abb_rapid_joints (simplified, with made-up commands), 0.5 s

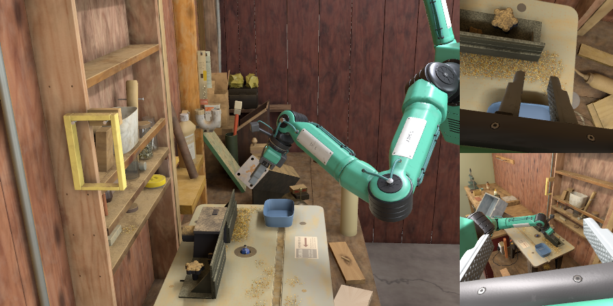R joints 76 13 -14 97 -59 85 -27, 465 -49 1010, -36 93 -9, 90 37 22, 110. L joints -43 48 54 124 41 -84 -133, 336 684 492, 36 44 -82, 78 -62 1, 29. Torso joints 835. Camera -904 1416 1069, 84 -44 -32, -48 -88 -5
T_ROB_R: MoveAbsJ [76.3,12.9,-13.5,96.9,-58.7,84.9,-27.3], v10, fine, tool0;
T_ROB_R: g_MoveTo 110.0;
T_ROB_L: MoveAbsJ [-42.5,47.8,54.1,123.8,40.7,-84.1,-133.4], v10, fine, tool0;
T_ROB_L: g_MoveTo 28.7;
Set_torso [834.7];

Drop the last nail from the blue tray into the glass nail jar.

T_ROB_R: MoveAbsJ [76.3,12.9,-13.6,96.8,-58.7,85.0,-27.4], v10, fine, tool0;
T_ROB_L: MoveAbsJ [-48.0,41.2,55.4,126.8,44.6,-87.4,-134.7], v200, fine, tool0;
T_ROB_L: g_MoveTo 31.7;
